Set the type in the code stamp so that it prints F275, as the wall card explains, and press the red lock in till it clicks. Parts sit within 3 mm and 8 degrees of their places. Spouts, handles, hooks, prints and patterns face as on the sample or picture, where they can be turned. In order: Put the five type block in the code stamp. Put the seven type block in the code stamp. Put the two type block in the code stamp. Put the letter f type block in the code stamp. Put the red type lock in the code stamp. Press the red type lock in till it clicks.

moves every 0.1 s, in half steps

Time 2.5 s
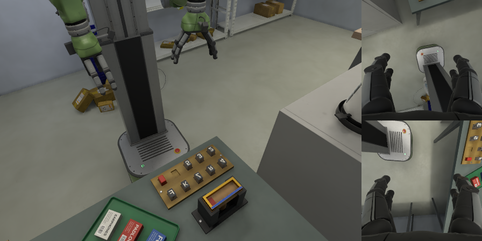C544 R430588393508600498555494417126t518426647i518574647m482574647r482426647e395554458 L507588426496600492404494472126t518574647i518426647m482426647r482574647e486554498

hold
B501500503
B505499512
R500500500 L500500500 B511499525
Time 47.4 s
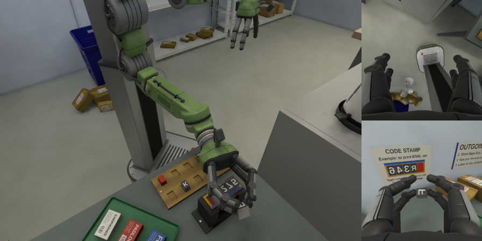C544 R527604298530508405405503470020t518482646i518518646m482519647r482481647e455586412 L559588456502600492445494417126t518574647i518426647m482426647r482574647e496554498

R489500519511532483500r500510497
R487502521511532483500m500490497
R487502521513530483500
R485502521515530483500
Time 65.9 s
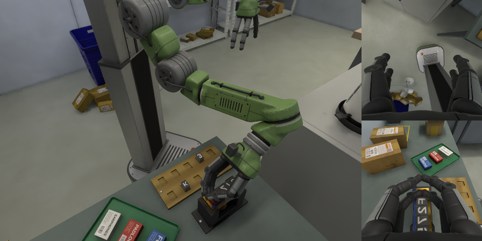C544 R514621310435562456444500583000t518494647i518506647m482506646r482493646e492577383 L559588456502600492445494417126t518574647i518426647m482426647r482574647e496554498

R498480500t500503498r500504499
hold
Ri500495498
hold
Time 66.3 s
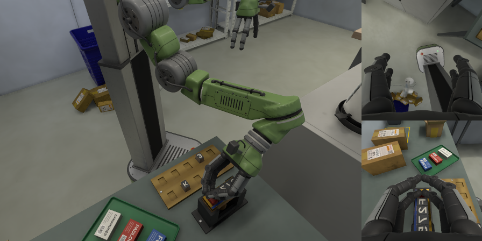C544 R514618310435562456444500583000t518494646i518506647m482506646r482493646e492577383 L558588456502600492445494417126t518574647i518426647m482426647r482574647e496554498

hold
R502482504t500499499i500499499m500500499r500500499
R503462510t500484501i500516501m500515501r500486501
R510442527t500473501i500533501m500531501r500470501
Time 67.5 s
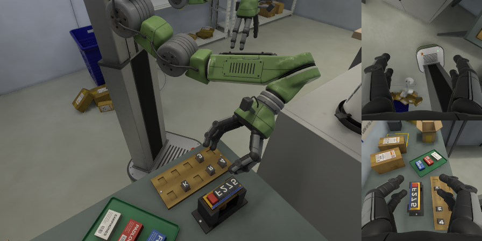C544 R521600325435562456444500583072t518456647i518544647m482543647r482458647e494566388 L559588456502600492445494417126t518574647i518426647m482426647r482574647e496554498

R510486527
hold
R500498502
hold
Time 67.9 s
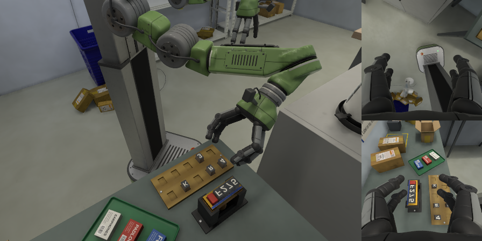C544 R523599328435561456444500583071t518457647i518544647m482543647r482458647e494561389 L559588456502600492445494417126t518574647i518426647m482426647r482574647e496554498

hold
hold
hold
hold
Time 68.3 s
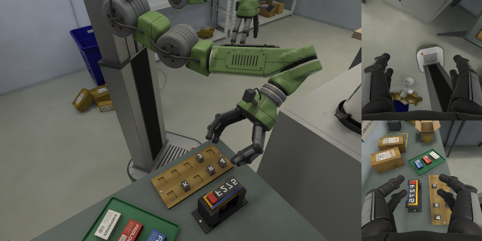C544 R523599328435562456444500583071t518457647i518544647m482543647r482458647e494561389 L559588456502600492445494417126t518574647i518426647m482426647r482574647e496554498

hold
hold
hold
hold
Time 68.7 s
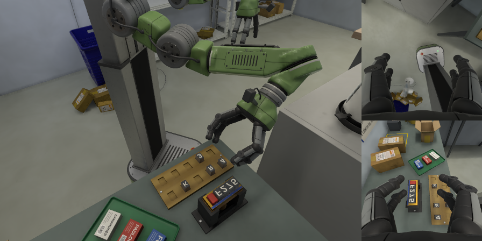C544 R523599328435562456444500583071t518457647i518544647m482543647r482458647e494561389 L559588456502600492445494417126t518574647i518426647m482426647r482574647e496554498

done
